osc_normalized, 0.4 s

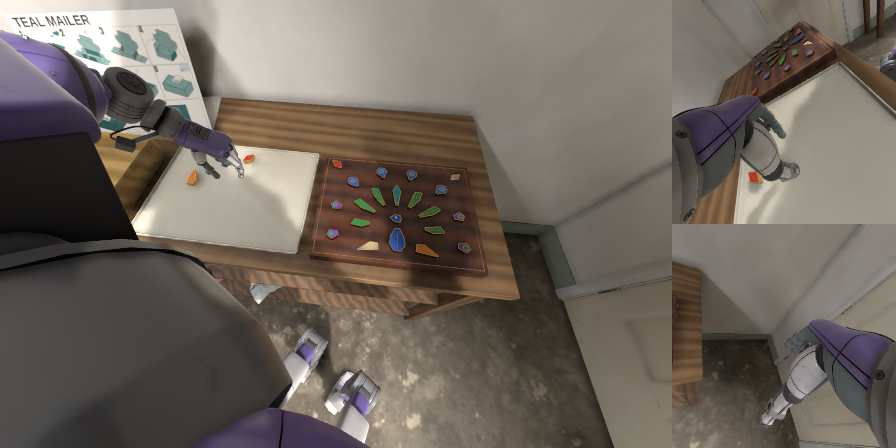R 401 -359 342, 1 0 -100, 99 -17 1, 96, tips 15 -12 123, 21 106 124, 4 106 125, -13 107 122. L 274 488 74, 0 0 -100, -63 77 0, 28, tips 15 -16 124, 15 -77 126, 7 -43 74, -10 -40 66. Base. Head 37 62. Camera 137 39 515, 38 29 -88, 61 -79 0

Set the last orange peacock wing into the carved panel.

[0.000, 0.000, 0.000, 0.000, 0.000, 0.000, -1.00, 0.000, 0.000, 0.000, 0.000, 0.000, 0.000, 0.000, 0.000, 0.000, 0.000, 0.000, 0.000, -0.237, 0.530, -0.048, -0.006, 0.003, -0.283, 0.41, 0.000, 0.000, 0.000, 0.000, 0.000, 0.000, 0.000, 0.000, 0.000, 0.000, 0.000, 0.000, 0.000, 0.000, 0.000, 0.000, 0.000]
